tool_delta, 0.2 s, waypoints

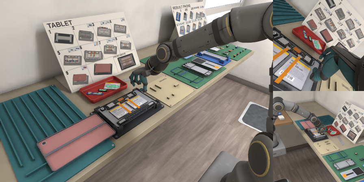R 19 403 598, -9 99 -8, -63 0 77, 21, tips 13 16 91, 14 62 91, 5 36 62. Base. Camera 1303, 2 57 82, 100 -4 0

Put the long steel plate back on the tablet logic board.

R458551497498507505500t500500500i500500500m500500500 B500500500
